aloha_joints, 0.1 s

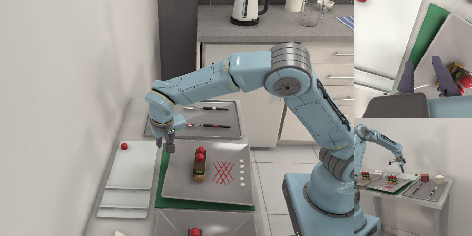R joints -21 34 -34 91 -5 62 27, 613 -41 88, 10 -17 -98, -84 -54 1, 32. Torso joints 434. Camera 507 718 728, 6 -81 -58, -100 -6 -2
[-0.371, 0.594, -0.592, 1.593, -0.089, 1.085, 0.472, 0.44, 0.434]

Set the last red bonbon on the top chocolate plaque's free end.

[-0.264, 0.701, -0.532, 1.415, -0.080, 1.142, 0.355, 0.44, 0.434]
